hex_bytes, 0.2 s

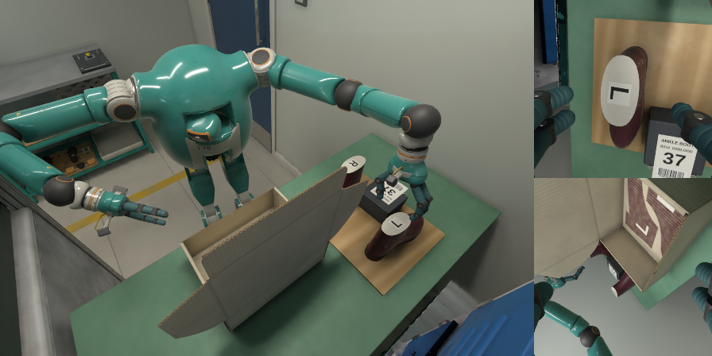R -297 582 382, 90 44 -3, -39 82 42, 122, tips 0 -70 145, 12 69 147, -12 69 147. L 330 570 403, 7 98 -21, -60 20 77, 83, tips 0 51 146, 12 -50 147, -12 -50 147. Base. Camera 808, -2 75 66, 100 3 0

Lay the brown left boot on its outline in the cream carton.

88A83088D9B786DBFE09980080080080080080080080080073F7ED9497586D7893568800800800800800800800800800800800800
